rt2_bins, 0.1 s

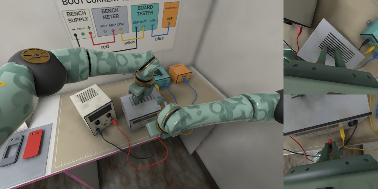R 419 -90 876, 39 12 -91, 30 -95 0, 11. L 544 -31 932, 12 12 -98, 71 -71 0, 25. Base. Head -5 46. Camera 145 -7 1376, 69 -6 -72, -9 -100 0

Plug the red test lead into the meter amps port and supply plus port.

0 128 128 128 128 128 128 254 128 128 128 128 128 128 197 128 128 128 128 128
